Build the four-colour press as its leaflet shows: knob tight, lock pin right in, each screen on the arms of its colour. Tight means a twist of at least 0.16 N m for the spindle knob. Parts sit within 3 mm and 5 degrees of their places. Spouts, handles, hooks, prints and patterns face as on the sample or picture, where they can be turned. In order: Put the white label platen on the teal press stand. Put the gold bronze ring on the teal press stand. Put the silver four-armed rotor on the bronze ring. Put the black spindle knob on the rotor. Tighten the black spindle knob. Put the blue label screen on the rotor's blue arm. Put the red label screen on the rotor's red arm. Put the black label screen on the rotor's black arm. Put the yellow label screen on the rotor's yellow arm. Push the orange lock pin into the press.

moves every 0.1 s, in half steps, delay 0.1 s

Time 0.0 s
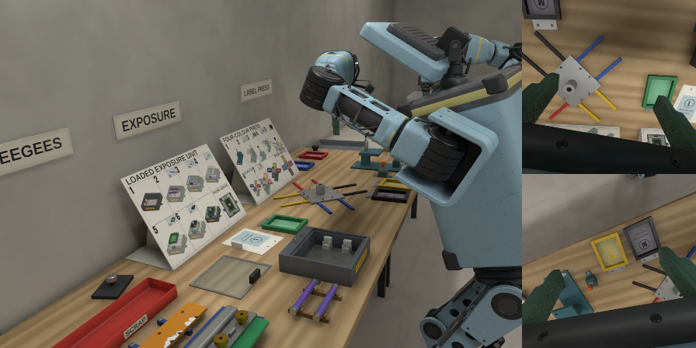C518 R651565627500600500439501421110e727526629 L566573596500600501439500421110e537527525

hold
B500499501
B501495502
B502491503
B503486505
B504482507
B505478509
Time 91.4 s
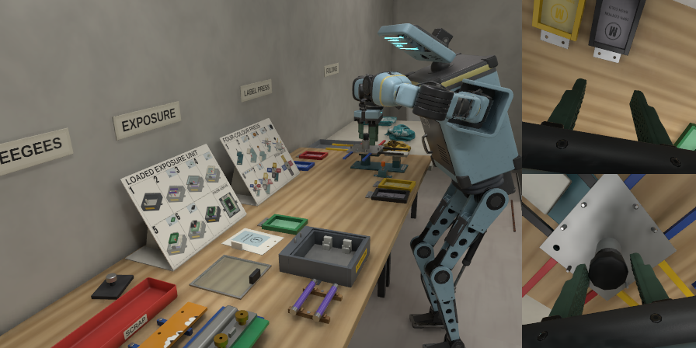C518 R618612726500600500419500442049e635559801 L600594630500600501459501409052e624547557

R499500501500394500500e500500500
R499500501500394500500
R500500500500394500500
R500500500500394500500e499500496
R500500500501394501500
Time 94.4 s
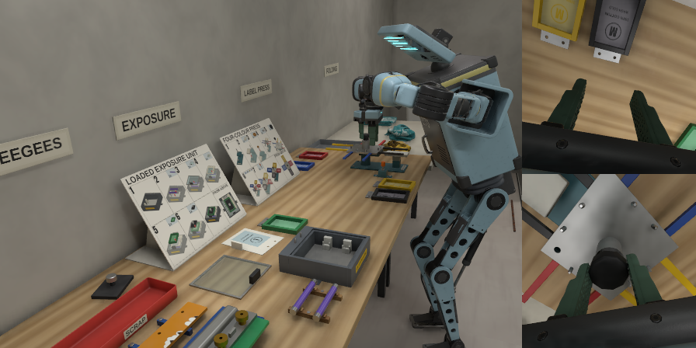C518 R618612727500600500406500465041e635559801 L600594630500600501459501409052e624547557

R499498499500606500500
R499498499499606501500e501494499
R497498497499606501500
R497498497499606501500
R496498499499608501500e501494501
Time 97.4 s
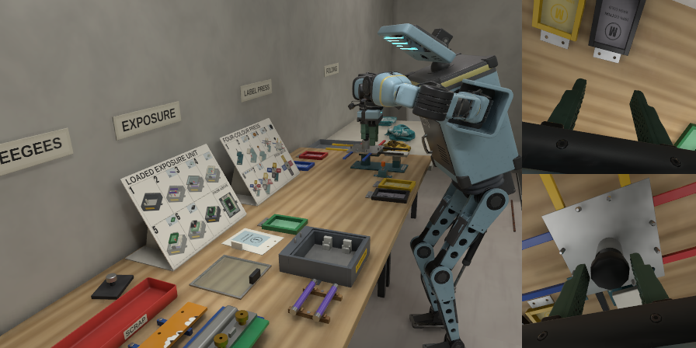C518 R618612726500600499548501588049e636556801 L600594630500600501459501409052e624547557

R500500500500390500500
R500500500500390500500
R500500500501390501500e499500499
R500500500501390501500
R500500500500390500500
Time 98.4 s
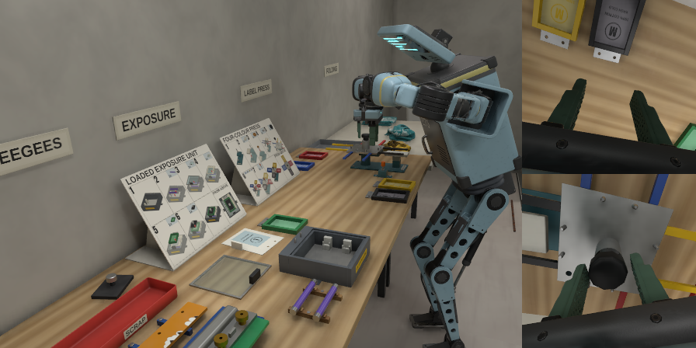C518 R618612727500600499400500498049e636558801 L600594630500600501459501409052e624547557

R500500500501390501500
R500500500501414501500
R500502500501460499500
hold
R500500500500500500500
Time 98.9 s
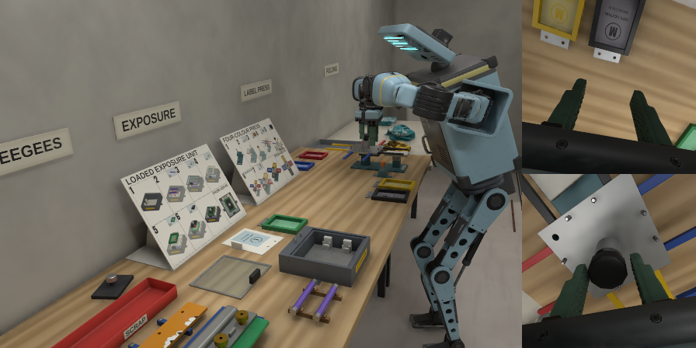C518 R617612727500600500425500434049e635559801 L600594630500600501459501409052e624547557

hold
R500500500500500500482
R500500500
hold
hold
R499500499499522501500
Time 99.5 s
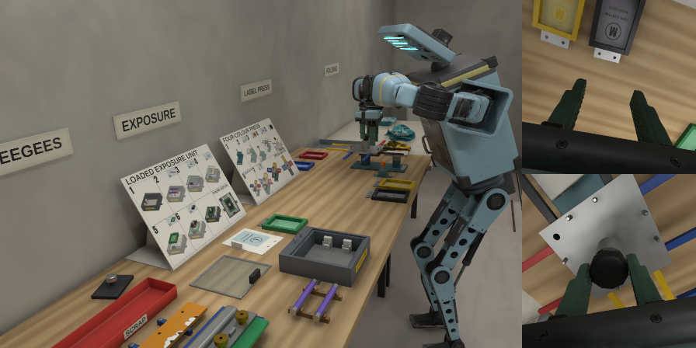C518 R618612727500600500425500434040e635559801 L600594630500600501459501409052e624547557

R499500499499562501500e501494501
R499500499500590500500
R499500499499598501500
R499500499499600501500e501494499
R499500499499600501500
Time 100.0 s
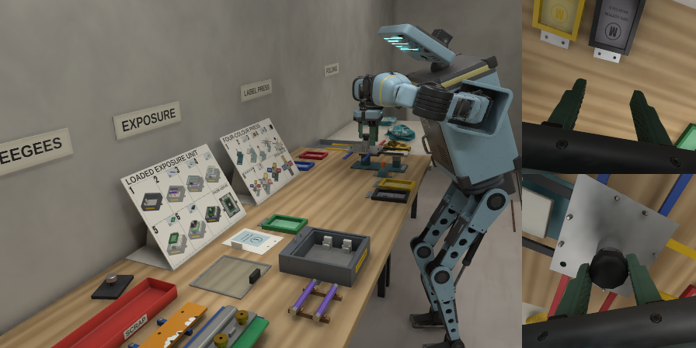C518 R618612727500600500400500496040e635559801 L600594630500600501459501409052e624547557

R497500497499598501500
R497500497499598501500
R496500499499598501500e501490499
R496500499499598501500
R496500499500598503500
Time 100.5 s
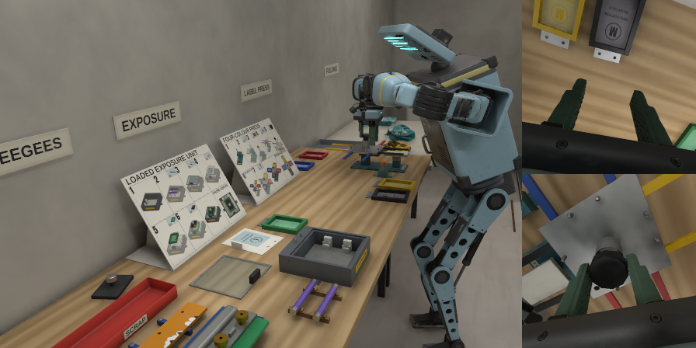C518 R618612727501600500445501583040e636557801 L600594630500600501459501409052e624547557

R496500499499600501500
R496500499499600501500e500494497
R496498499501598501500
R496498499500598500500
R497498500500598500500
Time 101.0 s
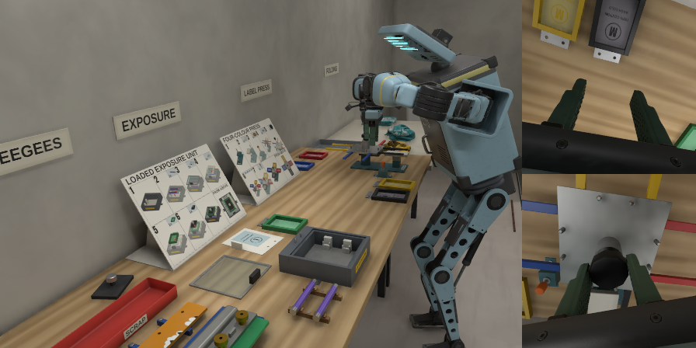C518 R618612727501600499525500597040e636556801 L600594630500600501459501409052e624547557

R497498500501578501500e500490500
R497498500501540501500
hold
hold
R500498497500504500514
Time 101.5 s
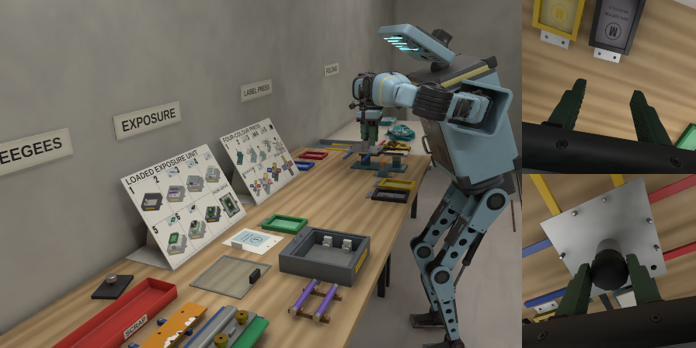C518 R618612727500600500563500577040e636555801 L600594630500600501459501409052e624547557

hold
hold
hold
hold
hold
R500480500
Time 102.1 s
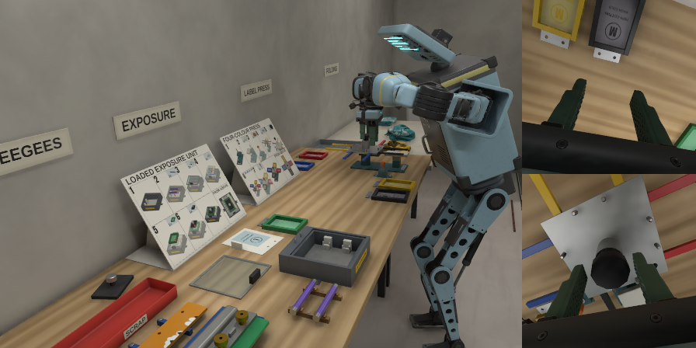C518 R618611727500600500565500576054e635555801 L600594630500600501459501409052e624547557

R499460501499498499478
R492452511500484500500
R483456523500466500500
R471474536500444500500
R461492549500424500500
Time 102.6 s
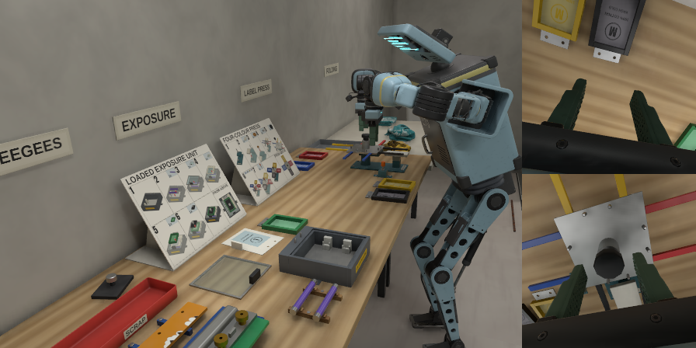C518 R615601730500600500549500587054e638552802 L600594630500600501459501409052e624547557

R458502554500416500500e529512522
R457502556500414500500e527510521
R457502556500412500500e521510515
R458504554501412499500e517512514
R458502554501412501500e514506508
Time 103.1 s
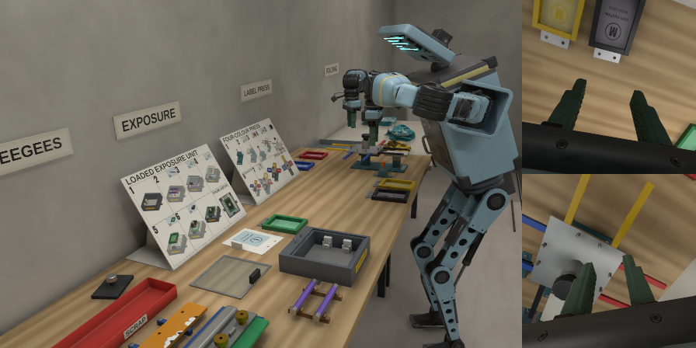C518 R603601745501600499472501596032e645555808 L600594630500600501459501409052e624547557

R457502556500412500500
R457502556500412500500
R458504554500412500500
R457502553500412500500
R455502554501412501500
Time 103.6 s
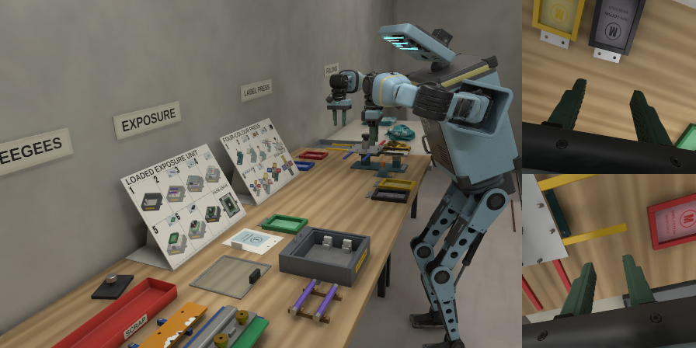C518 R591602760501600500410501544032e648558810 L600594630500600501459501409052e624547557

R458502554501412501500
R458502554500412500500e494500497
R455502554500412500500e493496496
R457502553500412500500e491498494
R458500554500412500500
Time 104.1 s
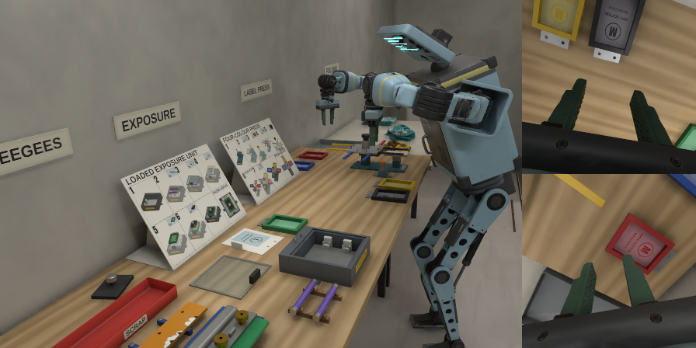C518 R579603775500600500407500463032e647558810 L600594630500600501459501409052e624547557

R465502547500424500500
R474502533500444500500
R485502519501468501500
R493500507501488501500
hold
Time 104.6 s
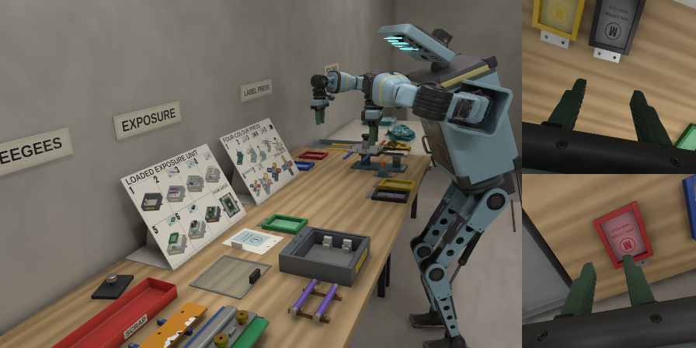C518 R572603784500600500438500422032e644559808 L600594630500600501459501409052e624547557

hold
hold
B501502502
B502508508
B504516517
B507524524
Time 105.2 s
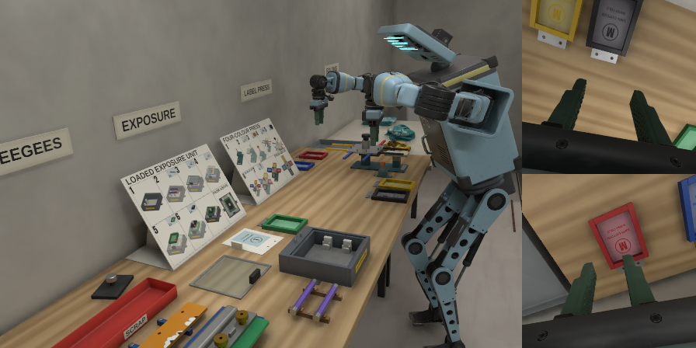C518 R568603778500600500440499420032e639559803 L601594625500600500462500408052e626547552

B508529529
B509531532
B509530532
B508528529
B506523525
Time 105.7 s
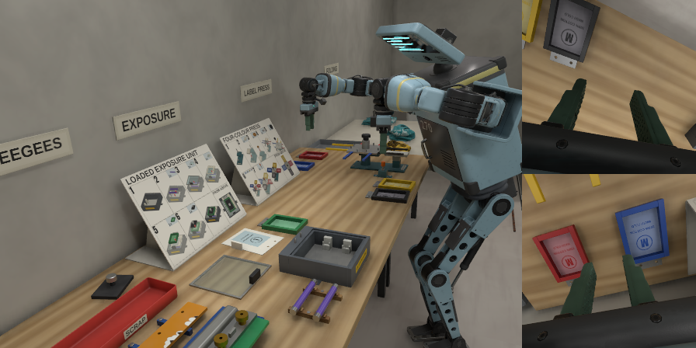C518 R552603745500600500450500414032e620559779 L602594597500600501473501404052e636547528

B504516518
R503500503500500500500 B502509509
hold
hold
hold
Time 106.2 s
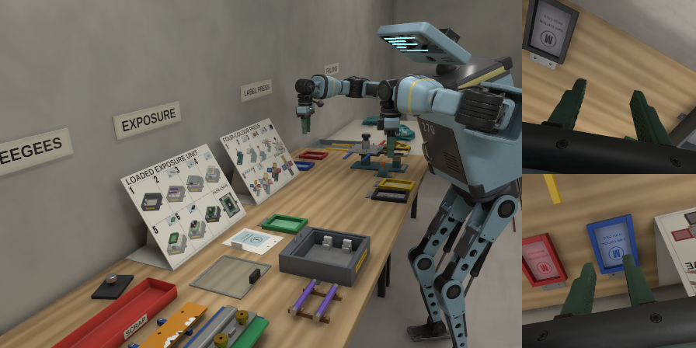C518 R548603736500600500453500412032e615559771 L603594589500600501476501403052e639547521

hold
hold
R500500500
hold
hold
